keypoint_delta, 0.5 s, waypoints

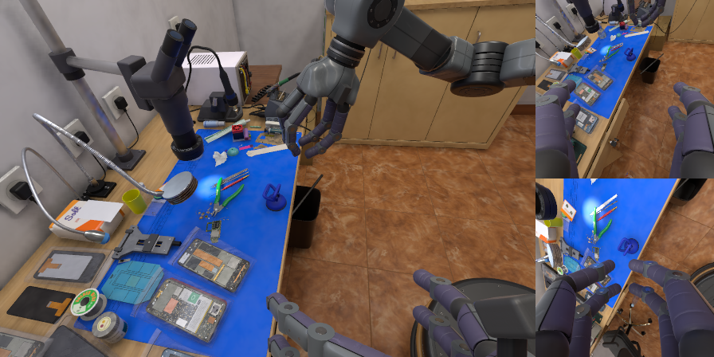R 38 347 448, -41 91 -9, 88 42 21, 20, tips 22 -24 175, 22 16 175, -22 16 175, -22 -16 175. L 69 302 95, -30 61 73, 95 23 21, 151, tips 22 88 176, 22 -88 176, -22 -88 176, -22 88 176. Camera 547, -7 70 71, 100 9 0

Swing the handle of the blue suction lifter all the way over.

R446550458522515539512503507t500507500i500502501m500502501r500498501 L500500500500500500500500500
